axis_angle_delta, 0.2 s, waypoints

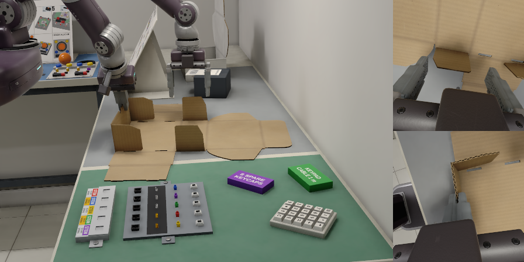R 381 58 77, 3 43 -90, 100 -2 2, 2. L 566 118 90, -1 -5 -100, -100 2 1, 94. Base. Camera 644 -1332 513, -4 94 -35, 100 3 -4

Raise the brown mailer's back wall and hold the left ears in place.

right position: -0.3 0.0 -0.4; rotation: -0.60 0.79 0.09 1.4; gripper: 0.0
left position: 0.5 0.2 -3.5; rotation: 0.97 -0.26 -0.01 1.1; gripper: 9.3
base: 0.0 -0.1 0.0
